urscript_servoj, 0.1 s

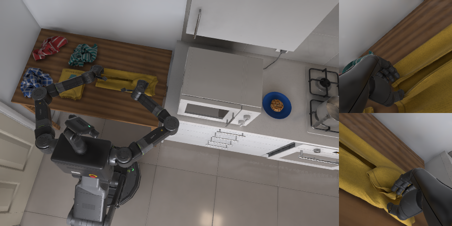R joints 93 47 -90 105 46 -66 67, 598 -191 818, 9 0 -100, 100 0 9, 27, tips 15 26 124, 21 68 125, 4 68 125, -12 68 122, -27 70 109. L joints 90 31 -85 87 44 -67 64, 658 120 807, 10 0 -100, -100 -1 -10, 27, tips 15 -26 124, 21 -68 125, 4 -68 125, -12 -68 121, -28 -70 109. Torso joints 179. Base. Camera -134 -442 2441, 34 1 -94, 16 -99 5
servoj([1.6293, 0.8234, -1.5690, 1.8267, 0.8035, -1.1533, 1.1691]) # right
rq_move(182) # right
set_thumb([0.015, 0.026, 0.124]) # right
set_index([0.021, 0.068, 0.125]) # right
set_middle([0.004, 0.068, 0.125]) # right
set_ring([-0.012, 0.068, 0.122]) # right
set_little([-0.027, 0.070, 0.109]) # right
servoj([1.5660, 0.5364, -1.4873, 1.5129, 0.7658, -1.1697, 1.1235]) # left
rq_move(183) # left
set_thumb([0.015, -0.026, 0.124]) # left
set_index([0.021, -0.068, 0.125]) # left
set_middle([0.004, -0.068, 0.125]) # left
set_ring([-0.012, -0.068, 0.121]) # left
set_little([-0.028, -0.070, 0.109]) # left
set_torso([0.179])
set_base([0.000, 0.000, 0.0000])

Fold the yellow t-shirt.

servoj([1.6392, 0.8277, -1.5638, 1.8355, 0.8515, -1.1780, 1.1512]) # right
rq_move(183) # right
servoj([1.5733, 0.5405, -1.4835, 1.5281, 0.8068, -1.2008, 1.1119]) # left
set_thumb([0.015, -0.025, 0.124]) # left
set_index([0.021, -0.069, 0.125]) # left
set_base([0.000, 0.000, 0.0001])
